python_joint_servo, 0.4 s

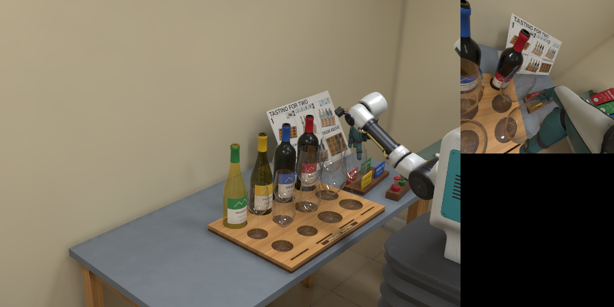R joints 41 18 78 -7 -89 34, 588 -433 235, -1 0 -100, 72 -69 0, 94, tips 15 -9 124, 24 100 126, 6 101 125, -10 41 61, -22 40 55. Torso joints 403. Base. Camera -406 1149 989, 66 -64 -39, -70 -72 0
arm.servo_j([0.707, 0.314, 1.362, -0.126, -1.547, 0.595])
arm.gripper.move(0.094)
arm.move_thumb(0.015, -0.009, 0.124)
arm.move_index(0.024, 0.100, 0.126)
arm.move_middle(0.006, 0.101, 0.125)
arm.move_ring(-0.010, 0.041, 0.061)
arm.move_little(-0.022, 0.040, 0.055)
torso.move(0.403)
base.move(0.000, 0.000, 0.000)

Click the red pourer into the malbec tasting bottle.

arm.servo_j([0.751, 0.324, 1.394, -0.113, -1.616, 0.564])
arm.gripper.move(0.092)
arm.move_thumb(0.015, -0.007, 0.124)
arm.move_middle(0.006, 0.100, 0.125)
arm.move_ring(-0.010, 0.040, 0.065)
arm.move_little(-0.022, 0.040, 0.057)
